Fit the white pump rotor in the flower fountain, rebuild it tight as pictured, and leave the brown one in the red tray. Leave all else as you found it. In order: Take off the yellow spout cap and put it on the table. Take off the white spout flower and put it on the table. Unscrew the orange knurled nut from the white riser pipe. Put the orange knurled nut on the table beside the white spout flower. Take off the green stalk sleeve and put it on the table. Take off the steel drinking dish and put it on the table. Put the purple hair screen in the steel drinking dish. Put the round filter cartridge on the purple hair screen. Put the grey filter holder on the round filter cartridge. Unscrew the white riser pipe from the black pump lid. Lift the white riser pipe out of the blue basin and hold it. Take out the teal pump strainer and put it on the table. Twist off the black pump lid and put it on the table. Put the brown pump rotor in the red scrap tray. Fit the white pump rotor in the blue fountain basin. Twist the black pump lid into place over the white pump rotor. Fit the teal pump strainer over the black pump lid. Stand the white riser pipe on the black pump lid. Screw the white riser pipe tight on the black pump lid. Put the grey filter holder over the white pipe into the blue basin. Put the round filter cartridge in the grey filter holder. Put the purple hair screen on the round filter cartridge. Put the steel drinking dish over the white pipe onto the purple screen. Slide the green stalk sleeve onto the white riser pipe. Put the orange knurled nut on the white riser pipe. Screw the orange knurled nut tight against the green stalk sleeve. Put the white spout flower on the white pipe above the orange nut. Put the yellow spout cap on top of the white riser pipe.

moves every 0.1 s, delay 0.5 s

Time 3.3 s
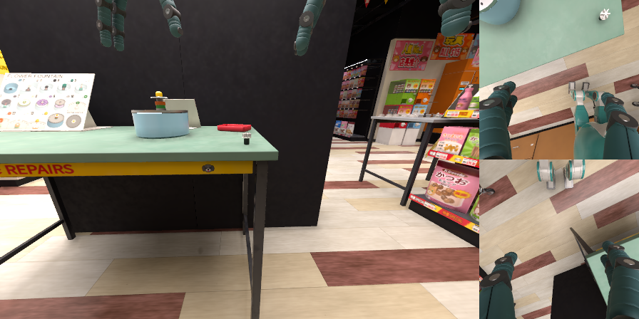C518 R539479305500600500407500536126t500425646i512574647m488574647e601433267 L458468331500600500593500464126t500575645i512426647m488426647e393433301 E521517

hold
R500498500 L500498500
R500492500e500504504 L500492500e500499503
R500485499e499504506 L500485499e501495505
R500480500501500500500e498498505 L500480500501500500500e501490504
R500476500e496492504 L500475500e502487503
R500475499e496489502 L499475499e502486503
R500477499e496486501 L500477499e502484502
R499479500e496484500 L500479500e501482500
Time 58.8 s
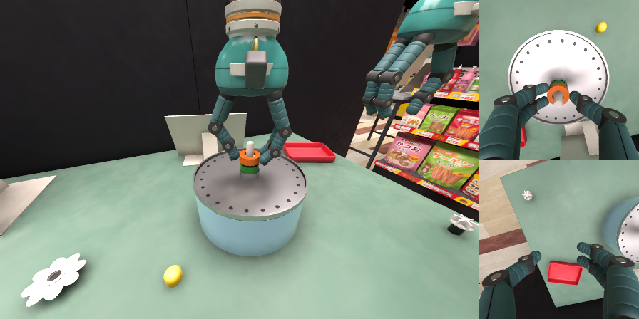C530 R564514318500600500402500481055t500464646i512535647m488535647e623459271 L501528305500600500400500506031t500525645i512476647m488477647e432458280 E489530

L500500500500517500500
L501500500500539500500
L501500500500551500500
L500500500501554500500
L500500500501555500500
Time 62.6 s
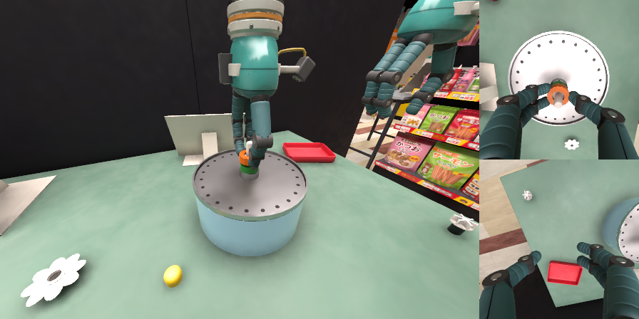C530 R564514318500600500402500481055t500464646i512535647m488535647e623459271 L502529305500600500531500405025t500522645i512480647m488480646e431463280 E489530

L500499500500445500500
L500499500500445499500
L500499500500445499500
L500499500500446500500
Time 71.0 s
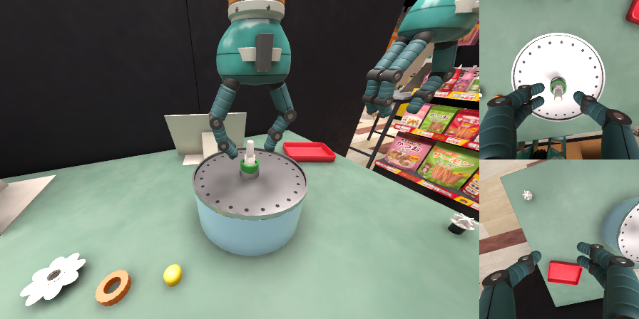C530 R564513318500600500402500481055t500464646i512535647m488535647e623458271 L502526305500600500598500519043t500530646i512470646m488470647e432458281 E489530

Lt500496500i500503500m500504500
Li500504500
Li500504500m500504500
Lt500496500i500504500m500504500
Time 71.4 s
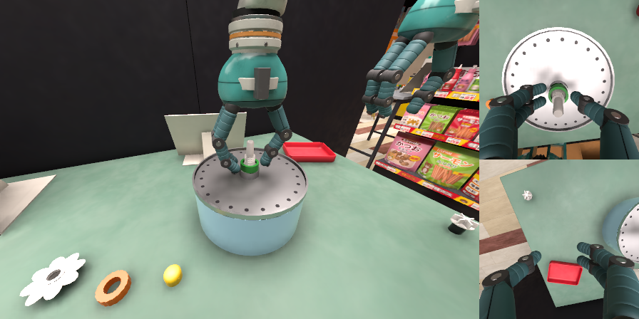C530 R564514318500600500402500481055t500464646i512535647m488535647e623458271 L502532305500600500598500519037t500527645i512473646m488472646e432461281 E489530

Lt500496500i500504500m500504500
Lt500496500i500504500m500504500
Lt500498500i500504500m500504500
Lt500499500i500500501m500500501
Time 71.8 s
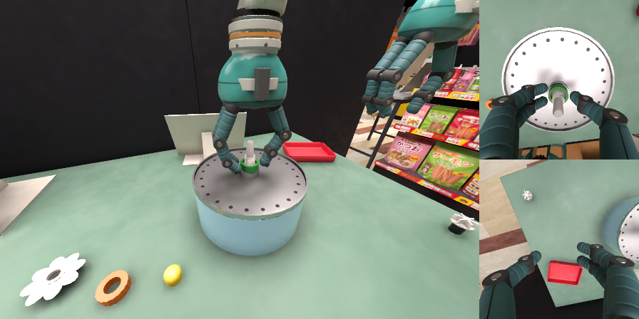C530 R564514318500600500402500481055t500464646i512535647m488535647e623458271 L502532305500600500598500519032t500524645i512475646m488475646e432461281 E489530

Lt500495498i500502499m500502499
Lt500491497i500506498m500505498
Lt500489496i500508497m500508497
hold
Li500508498m500508498
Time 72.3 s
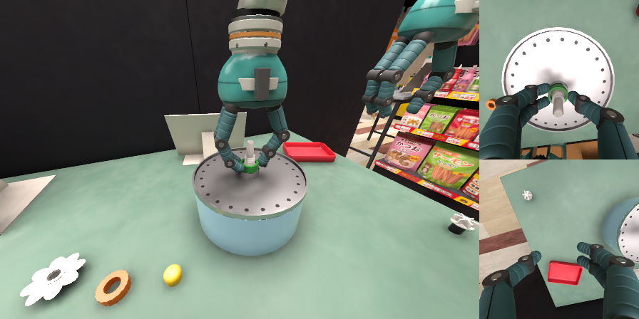C530 R564514318500600500402500481055t500464646i512535647m488535647e623458271 L502532305500600500598500519025t500521646i512479647m488479647e432461281 E489530

hold
hold
L500490500
L500479500
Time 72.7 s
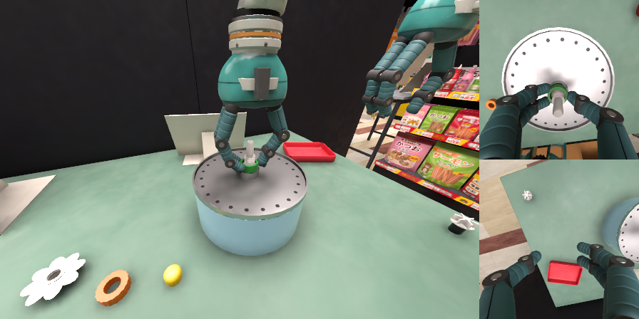C530 R564514318500600500402500481055t500464646i512535647m488535647e623458271 L502532305500600500598500519023t500520645i512479646m488480646e432461281 E489530

L500471501
L498470500
L489473498
L477481495
L464495493e465492491
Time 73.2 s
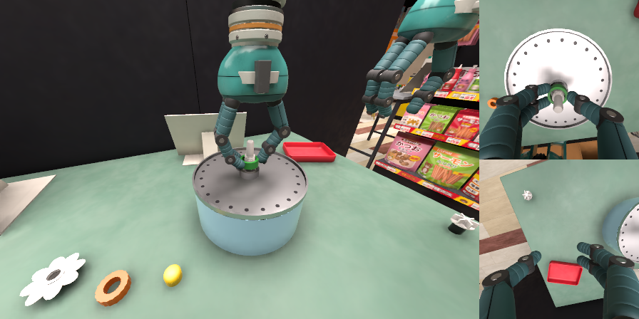C530 R564514318500600500402500481055t500464646i512535647m488535647e623458271 L502529305500600500598500519023t500520645i512480646m488480646e432460281 E489530

L454508490
L452516489
L452519489
L452520490
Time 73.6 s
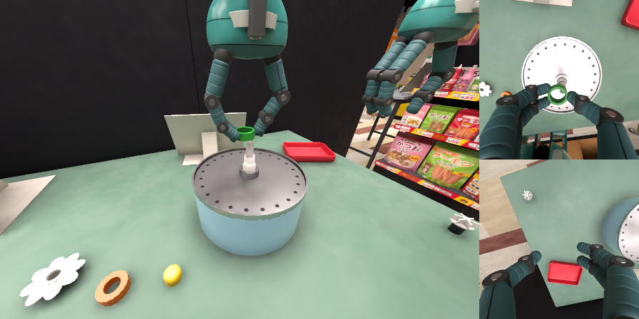C530 R564514318500600500402500481055t500464646i512535647m488535647e623458271 L499517305500600500598500519023t500520645i512480646m488480646e429453280 E489530

L453520490
L454522490
L454523490
L454524490e468506473
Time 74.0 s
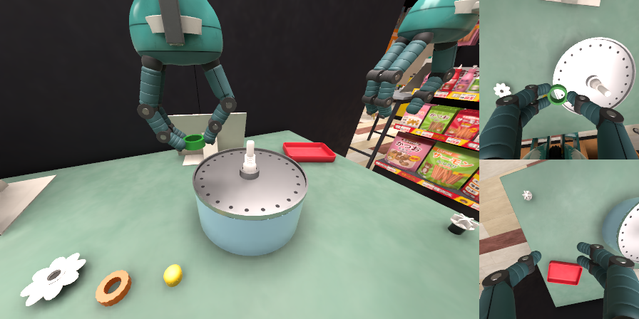C530 R564514318500600500402500481055t500464646i512535647m488535647e623458271 L479521300500600500598500519023t500520645i512480646m488480646e412452275 E489530

L455524491e472505473
L456526491e474506472
L457528491
L459528491
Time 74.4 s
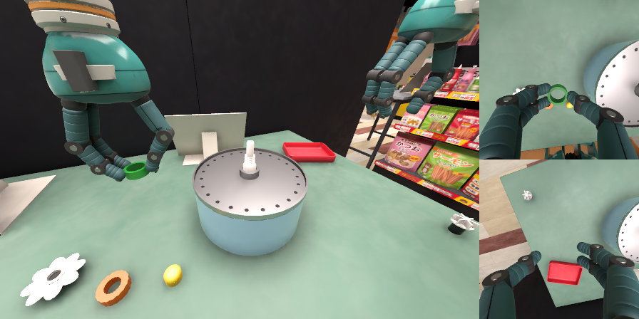C530 R564514318500600500402500481055t500464646i512535647m488535647e623458271 L458530296500600500598500519023t500520645i512480646m488480646e394457265 E489530

L464528492
L473526494
L483522496
L492517499
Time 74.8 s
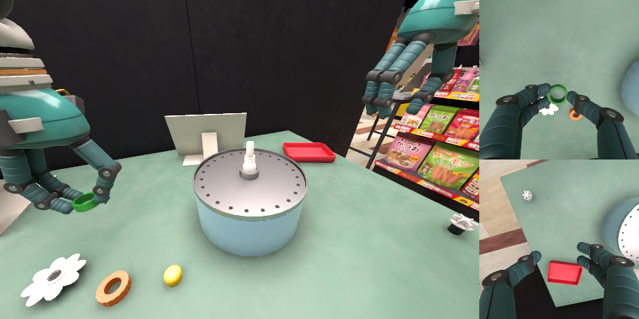C530 R564514318500600500402500481055t500464646i512535647m488535647e623459271 L438542292500600500598500519023t500520645i512480646m488480646e381460252 E489530

L497512500
L500506500
L501502499500499500500
hold
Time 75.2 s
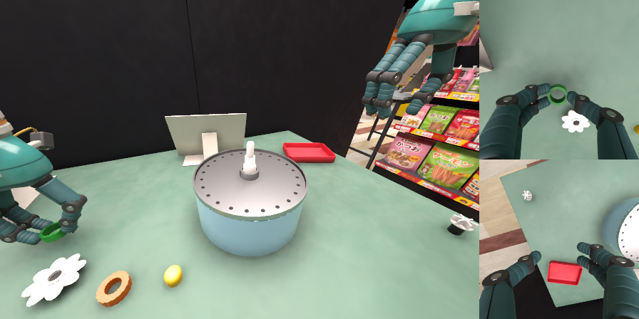C530 R564514318500600500402500481055t500464646i512535647m488535647e623459271 L424554289500600500598500519023t500520645i512480646m488480646e374464243 E489530

hold
L500500500500500500500
hold
hold
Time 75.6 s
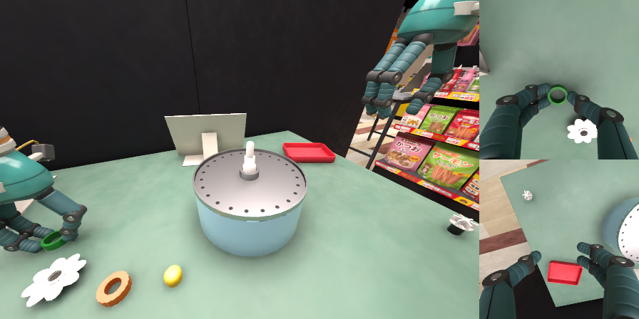C530 R564514318500600500402500481055t500464646i512535647m488535647e623459271 L423558288500600500598500519023t500520645i512480646m488480646e373467242 E489530

hold
Lt500494499i500505499m500504499
Lt500499500i500501500m500501500
Lt500501500i500499500m500499500
Lt500502500i500497500m500497500
Lt500503500i500496500m500496500
Lt500503500i500496500m500496500
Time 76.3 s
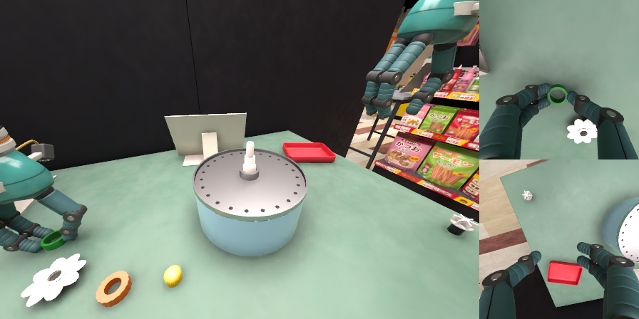C530 R564514318500600500402500481055t500464646i512535647m488535647e623459271 L423558288500600500598500520023t500520645i512480646m488480646e373467242 E489530

Lt500503499i500496500m500496500
hold
Li500497500m500497500
hold
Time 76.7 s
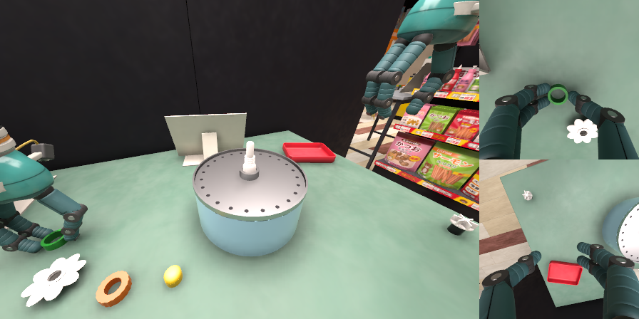C530 R564514318500600500402500481055t500464646i512535647m488535647e623459271 L423558288500600500598500520027t500522645i512478646m488478646e373467242 E489530

L500497500
L500489500
L504479501t500507501i500495500m500495500
L512471502
L522467505
L534468508t500503500m500498500
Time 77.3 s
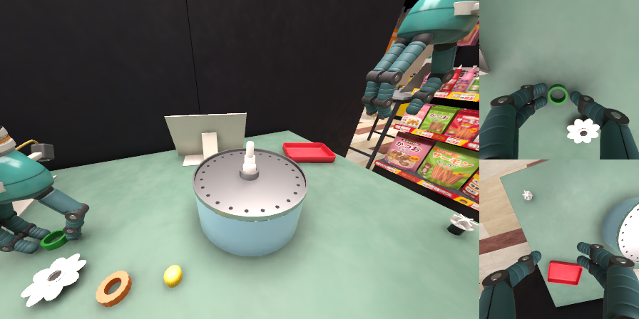C530 R564514318500600500402500481055t500464646i512535647m488535647e623459271 L423558288500600500598500520035t500525644i512473646m488474646e373467242 E489530

L542470509
L545473509e524490530
L546475510e528490531
L547477510e531492530
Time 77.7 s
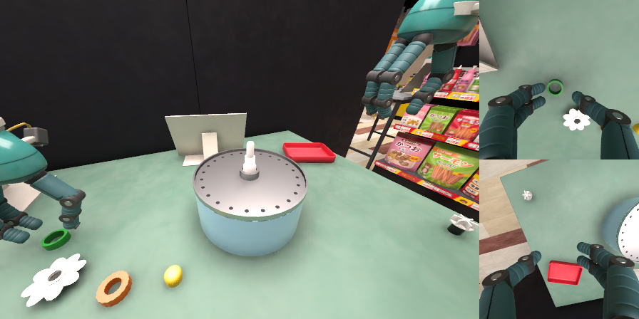C530 R564514318500600500402500481055t500464646i512535647m488535647e623459271 L425549289500600501598500520043t500530645i512470646m488470646e373463242 E489530

L548478510
L548479511
L548480511500500499500
L549480511500500499500
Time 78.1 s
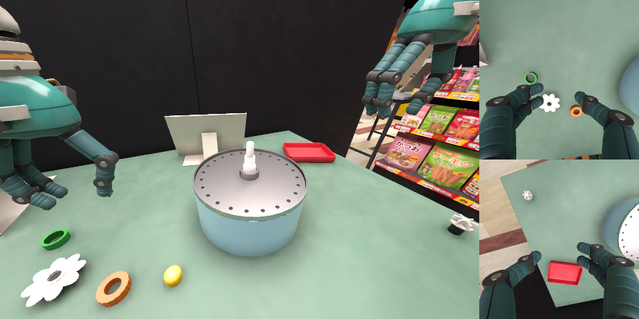C530 R564514318500600500402500481055t500464646i512535647m488535647e623459271 L442536292500600500598500520047t500533645i512468646m488468646e381459253 E489530

L549483510
L550484510
L549488510
L549494511e547495513
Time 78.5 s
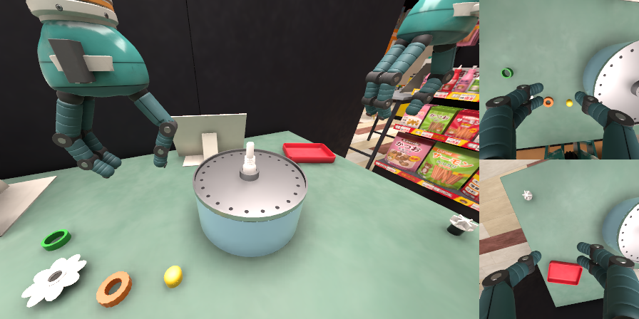C530 R564514318500600500402500481055t500464646i512535647m488535647e623459271 L463526297499600500598500520048t500533645i512468646m488468646e396456266 E489530

L541504509
L522519505
L507527502
L500526500
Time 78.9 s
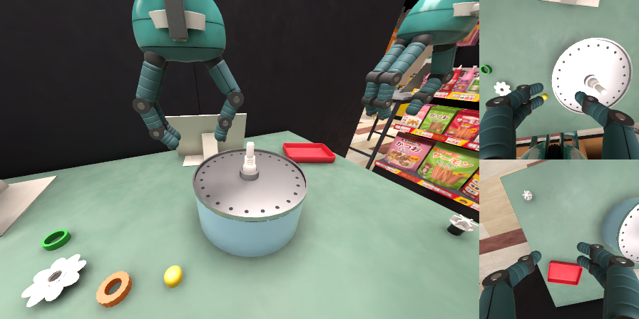C530 R564514318500600500402500481055t500464646i512535647m488535647e623459271 L485518302500600500598500520048t500533645i512468646m488468646e415453276 E489530

L499518500
L500509500
hold
L500500499
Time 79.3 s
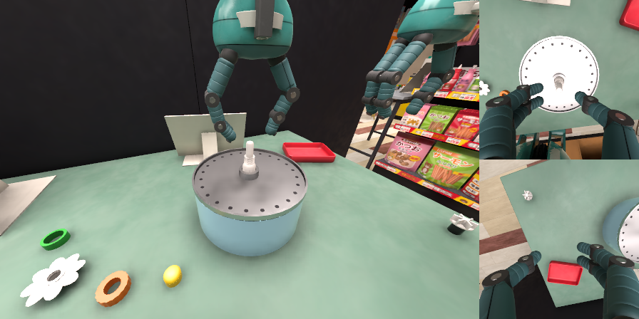C530 R564514318500600500402500481055t500464646i512535647m488535647e623459271 L502520305500600500598500520048t500533645i512468646m488468646e432454280 E489530

hold
L500503500t500499500i500501500m500501500
L500512500t500493499i500506499m500505499
L500518500t500499500i500501500m500501500
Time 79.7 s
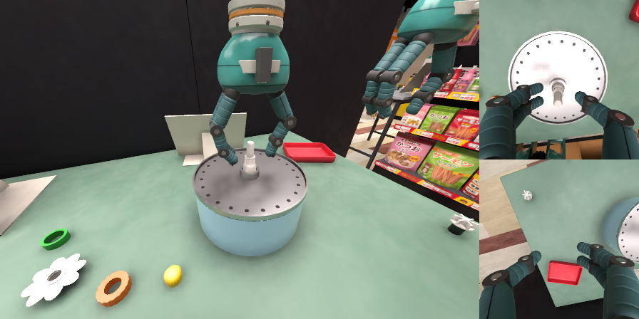C530 R564514318500600500402500481055t500464646i512535647m488535647e623459271 L502528305500600500598500520048t500533645i512468646m488468646e432459280 E489530

L500516500t500491498i500507499m500507499
L500511500t500501501i500500501m500500501
hold
hold
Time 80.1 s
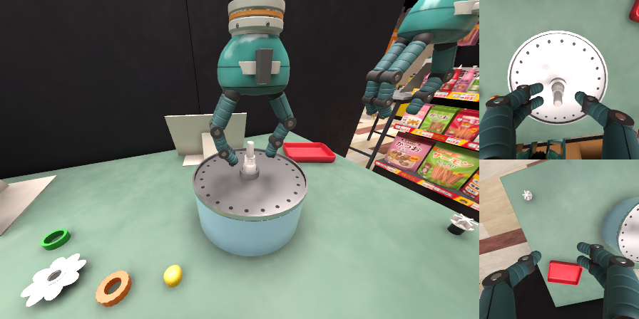C530 R564514318500600500402500481055t500464646i512535647m488535647e623459271 L502528305500600500598500520048t500533645i512468646m488468646e432459280 E489530

L500500500t500498500i500502500m500502500
Lt500495500i500505500m500505500
hold
Lt500495500i500505500m500505500
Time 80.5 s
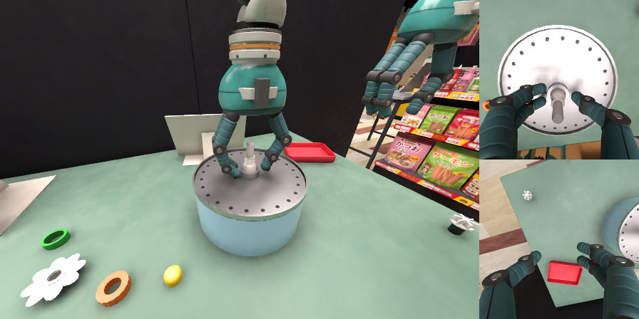C530 R564514318500600500402500481055t500464646i512535647m488535647e623459271 L502535305500600500598500520036t500527644i512473646m488473646e432463281 E489530

Lt500495500i500505500m500505500
Lt500495500i500505500m500505500
Lt500500499i500501500m500505500
Lt500493497i500506498m500505498
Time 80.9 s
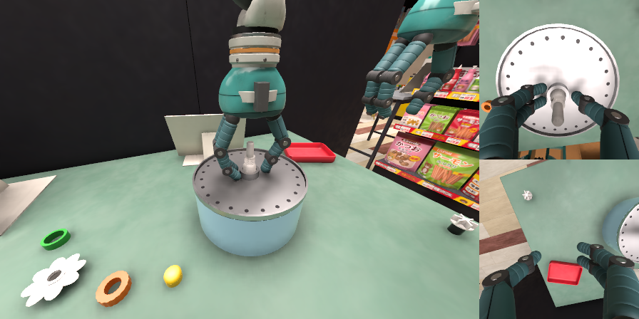C530 R564514318500600500402500481055t500464646i512535647m488535647e623459271 L502535305500600500598500520035t500526646i512474647m488474647e432463281 E489530

Lt500485494i500512496m500510496
Lt500481493i500514495m500512495
Lt500484495i500511496m500510497
Lt500485495i500512496
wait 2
